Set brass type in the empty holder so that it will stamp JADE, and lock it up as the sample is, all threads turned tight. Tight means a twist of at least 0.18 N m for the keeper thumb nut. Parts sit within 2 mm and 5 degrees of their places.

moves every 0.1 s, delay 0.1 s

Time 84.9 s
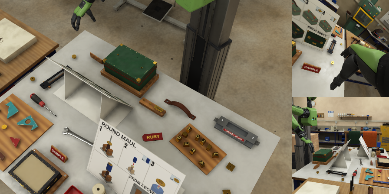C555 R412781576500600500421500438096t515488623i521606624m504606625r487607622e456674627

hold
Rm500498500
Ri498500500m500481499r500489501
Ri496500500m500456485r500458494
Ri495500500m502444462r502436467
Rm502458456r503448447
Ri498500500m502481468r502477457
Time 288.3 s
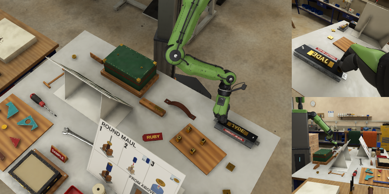C555 R593823442521597487449499414000t526557616i517557624m507545562r490544555e528751488

Rt491483506i499503502m500501498
Ri499504501m500500502r500500501
Ri499503501m500499505r500499504
Rt493489505i500499500m500498506r500498504
Rt493487505i499500500r500498504
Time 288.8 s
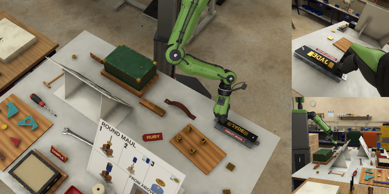C555 R594822442521597486448499414000t523551618i516560625m507545562r490544555e529751488

Rt492480506i499505500m500499505r500499505
R498501505501494501500t492473506i499510500r500498507
R496501507501487503500t492472506i500510500m499500508r500498507
R496501507501475506500t490467507i500506500r500499504
R498501506501463508500t487463507r500500502
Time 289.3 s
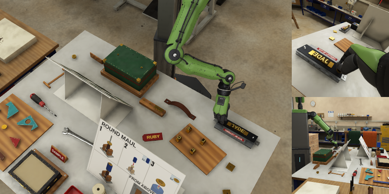C555 R593822442521597488456498410000t524548617i515568626m507544570r490540564e527749487

R499503502500456510500t487464505
R500505500499454512500t487465503
R502503498497454512500t497490501
R502500501495455512500t503509500
R502499503493456512500t505515501
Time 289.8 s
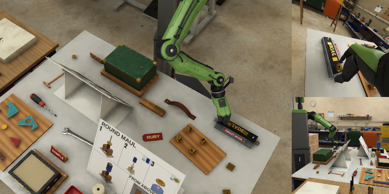C555 R593822443507600497530495405035t509507624i515571626m506544574r490540566e520735479

R501500504492456512500t504511500
R501501503490456511500
R500501502489456509500
R500500502490461507500
R499500502491468504500
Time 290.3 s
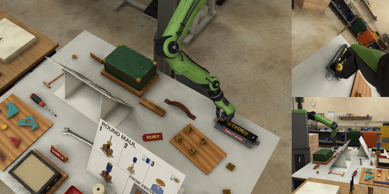C555 R593822444494598481591497458020t515522625i515571626m506544574r490540566e520726473

R499500502494480502500
R499500501497492501500
hold
hold
hold
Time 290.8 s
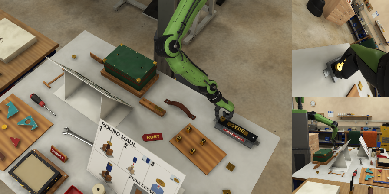C555 R593822444498595470599499489020t515522625i515571626m506544574r490540566e520724472

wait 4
R500501500t500502500i500498500
R500502500t501508498i501492498m500500499r500500499
R500502500499500500500t500505500i500494500m500500501r500501500
Rt500504500r500501500
Rt500499500i500501500m500500501
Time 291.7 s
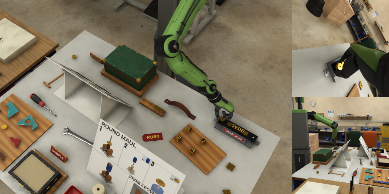C555 R593823444498595469599499489013t515527624i516566625m506544574r490541566e520725473

Rt501512496i502489496m500500498r500500498
Rt502521493i503480492m500500497r500500497
R500500500501501500500t501519494i502483494m500500497
R500499500502505499500t501517495i502484495m500500497r500500497
R500499499504511499500m500500497r500500497
R501499498505516498500t502517495m500500497
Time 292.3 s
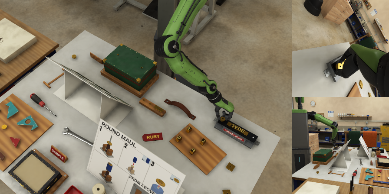C555 R593823444496596473598498481010t515529623i517564624m506544570r490541562e520725473

R501499498506520497500t502514496i501487496m500500497r500500497
R500499498506522497500t503516495i501485495m500500497
R499499497506522496500t503520494i501482494m500500497r500501497
R499500498505518496500t504523492i502479492m500500497r500501497
R500500499504514497500t504521493i502481493m500500497
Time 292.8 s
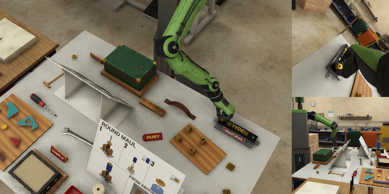C555 R593823444495599484586497450009t514529623i516563624m506544566r490542558e520727474

R500499499502508499500t505516495i502486495r500501498
Rt506519494i503483494m500501498
R500500500500501500500t507523492i504480492
Rt507526490i504477490
Rt507529488i504474488
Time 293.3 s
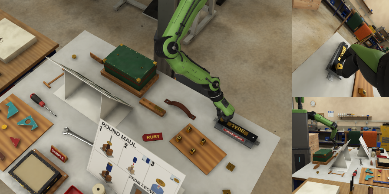C555 R593823444495599487581496441009t513530623i517563624m506545563r490543555e520728475

Rt508530487i504472487
hold
Ri505473488
R499499500500501500500
R499499500501506499500
R499500499503511498500
R500499499503514497500
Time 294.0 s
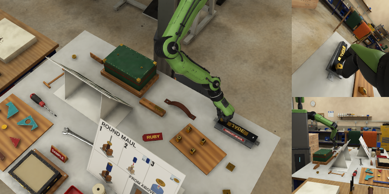C555 R593823444496599489577496437008t513530623i515563624m506545562r490543555e520728475

R499499499503514497500
R499500500502509498500
Rt511530487
hold
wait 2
R499499500501506499500t513530487
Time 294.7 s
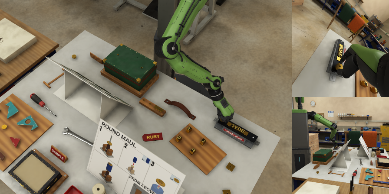C555 R593823444498600492567496426008t511531623i515563624m506545562r490543555e520730476

R498499499502512497500
R498500499503517496500
R498500500503519495500
R498499500503518496500t515531487i505473488
R502499502502514496500
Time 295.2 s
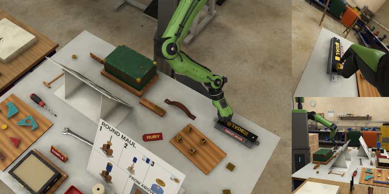C555 R592823443502600496549496413007t512532623i515562624m506545562r490543555e520732477

R504499503501508497500t510527488
hold
R506499503
hold
hold
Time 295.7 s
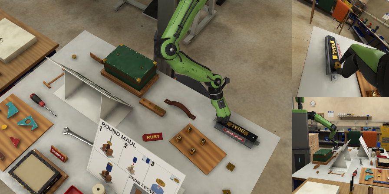C555 R591823443505600497537496407005t513533623i515562624m506545562r490543555e520734478

hold
R505498503
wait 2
R505499503500500499500t509521492i503480492
Rt503507498i501493498
Rt500499500i500501500
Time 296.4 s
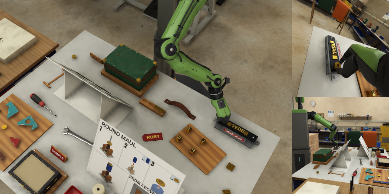C555 R591823443505600497537496407006t513533623i515562624m506545562r490543555e520733478

Rt500498500i500502500
Rt501497500i500503500
Rt502497500i500503500
R502499501t504493501i500506501m500499505r500498505
Rt504493501i500506501m500499506r500497506
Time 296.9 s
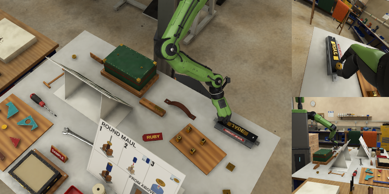C555 R592823444505600497537496407012t512528623i515566624m506545562r490543555e520734478

R501499500500498500500i500503500m500501507r500497507
R502498501499492502500t501499501m500500506r500500506
R503498501497483504500i500499500m500500502
R503498502495470508500m500500502r500501503
R502499502492458511500m500500502
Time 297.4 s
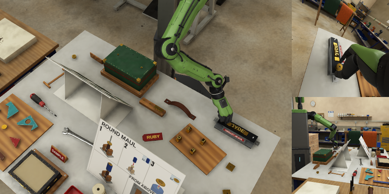C555 R593822444503600496548495412020t515522624i515571625m506544571r490540565e520732477

R502500503489453511500
R500501503488453510500m500500502
R499501503488460507500m500500502
R499500502490469505500
R499500501494482502500
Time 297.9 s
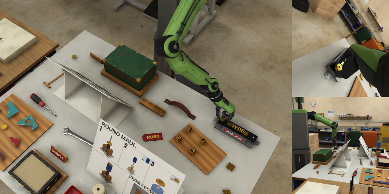C555 R593822444495597475596498474020t516523625i515571625m506544573r490541566e520725473

hold
R500500501
hold
hold
hold
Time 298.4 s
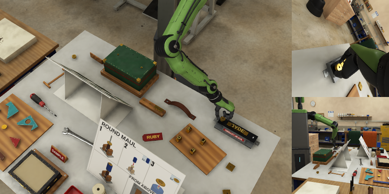C555 R593822444498595470599499489020t516523625i515571625m506544574r490541566e520724472

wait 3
R499501500t500504500i500498500
R498502499t500509498i501492499m500500498r500500498
Rt500505500i500496500m500499500r500499500
Rt499504500i499496500m500500501
Rt500503499i500497499m500500501r500500501
Rt501516495i502484495m500500498r500501498
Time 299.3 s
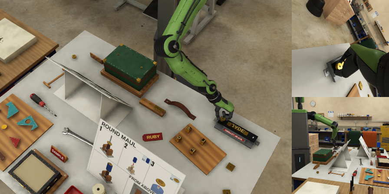C555 R593823444498595470599499489012t515528624i515566625m506543574r490540566e520725473

Rt503528489i505473489m500500497r500500497
R500500500500501500500t503532487i505470487m500500497r500500497
R501500500501504500500t503532486m500500497r500500497
R501499501503508499500t504532487i499472487m500500497r500500497
R501499499504513499500t506532486m500500497r500500497
R501499497505516498500t507532486m500500497r500500497
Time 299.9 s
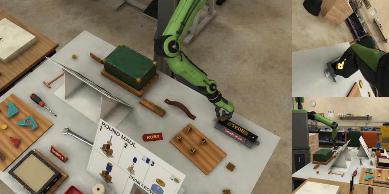C555 R593823445497596473598498481008t513530624i518563624m506543569r490540561e520726473

R500499497505517498500
R499499496505516498500m500500497r500501497
R499499496504514498500
R499499496503512498500t505530487m500500497
Rm500501498r500501499
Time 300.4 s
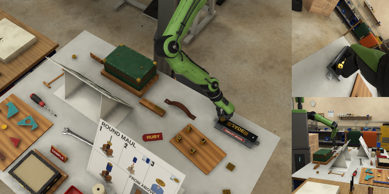C555 R593823445495598482590497457006t515532623i518562624m506543565r490541557e520726474

R499500496500503500500
hold
hold
Rt508530486m500501499r500501500
hold
hold
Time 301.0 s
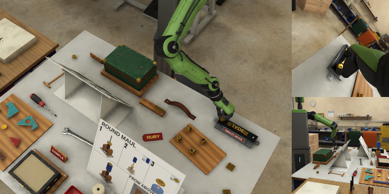C555 R593823445495599484588497452007t514532623i518561624m506545563r490543556e520727474

R498499495501506500500
R498499494502512499500
R498499493502514498500
R497499494502513498500
R497500494501509499500t509531486
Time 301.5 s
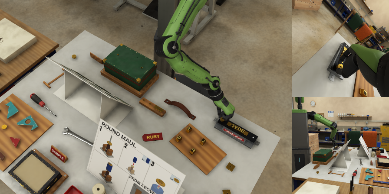C555 R594823445496599488580496440007t514531623i519561624m506545563r490543556e520728475

hold
Rt496524490i502474487
Rt494511495i503475487
R492500496t494512495
Rt495513494i504474486
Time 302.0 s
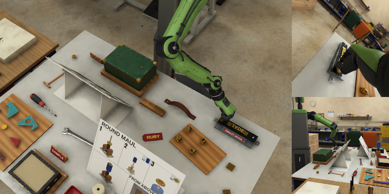C555 R595823445497599489577496436000t525551617i518556623m506545563r490543556e520729475

R492501495i504473486
Rt495514493
Rt496513494
Rt494503499i502482492m500500502r500499502
R492501495t492485504i500500499m500499506r500498506
Rt491473506i499513501m500497508r500499507
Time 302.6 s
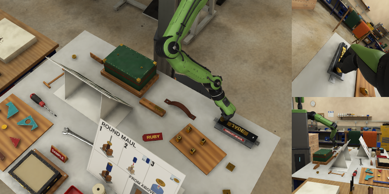C555 R595822445497599489577495437000t524552618i516556624m506545563r490543556e520729475

Rt492472506i499516501m500499508r500499506
Rt489470507i498516502m500500505r500499505
Rt487471505i499506501m500501503
Rt485472503i500500501m500500502
Rt495492500i500497500
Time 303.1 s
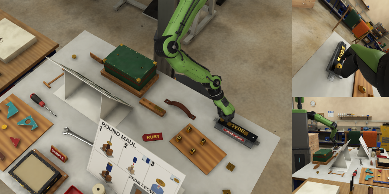C555 R592823444496599489576496435024t514519625i515573626m507544573r490540566e520728475

R502500501t501504500
R501499502500499500500t504509500
R499498501499493502500
R497497500497486504500t502504500
R497499501494475506500
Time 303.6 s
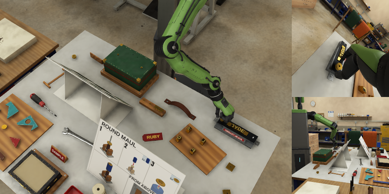C555 R593822444495599488579496439021t515521624i515571626m507543574r490540566e520727474

R498500502492467506500t500501500
R498500502492468505500
R499500502493474503500
R499500501496485501500
hold
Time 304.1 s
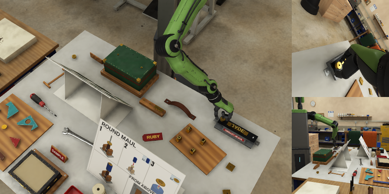C555 R592822444496596473599500485020t515523624i515571626m507543574r490540566e521722471

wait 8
Ri501499499
hold
hold
Ri500499500
R500500501i500501500
R502501502499500500500t500508499i500494499m500500499r500500499
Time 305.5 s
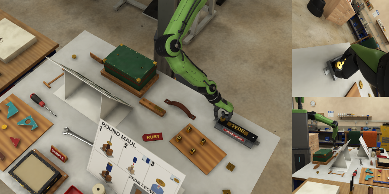C555 R592822444497596472599500489020t515523624i516571625m507543574r490540566e521722471

R504502502498500499500t501517496i501485497m500500497r500500497
Rt502525492i503476493
R501501501t500494501i499503501m500500502r500500501
Rt500492502i499506502m500500502
Rt501507499i500493499r500500501
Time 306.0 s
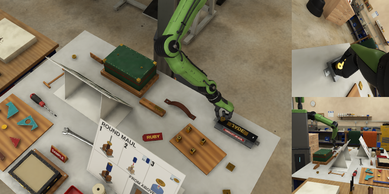C555 R593823444498595470599499489010t515530623i516565624m507543572r490540564e520724473

Rt502524492i503477492m500500497r500500497
Rt504536485i506466485r500500497
Rm500500497r500500497
R500499499500503500500t503532487m500500497r500500497
R500499498502507500500t501530487m500500497
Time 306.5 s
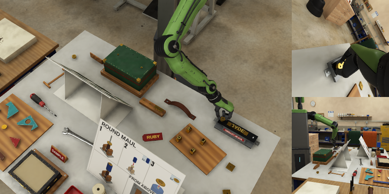C555 R593823445498595470599499489007t517532623i515564624m507543570r490540563e520725473

R501499498503511499500m500500497r500500497
R500499497504515498500m500500497r500501497
R500499497505518498500
R500499496505519497500m500500497r500501498
R499499496505517497500
